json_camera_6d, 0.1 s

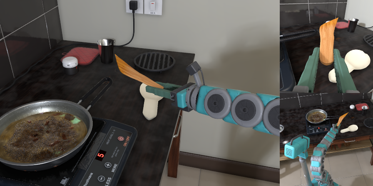R 42 -17 877, -68 -18 71, 72 -33 61, 27. Camera 1366, -1 -84 -54
{"arm": {"position": [0.042, -0.017, 0.877], "rotation": [-0.123, -0.926, -0.356, 0.722, -0.330, 0.608], "gripper": 0.027}}

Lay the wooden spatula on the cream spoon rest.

{"arm": {"position": [0.031, 0.010, 0.904], "rotation": [-0.045, -0.910, -0.412, 0.759, -0.299, 0.578], "gripper": 0.000}}
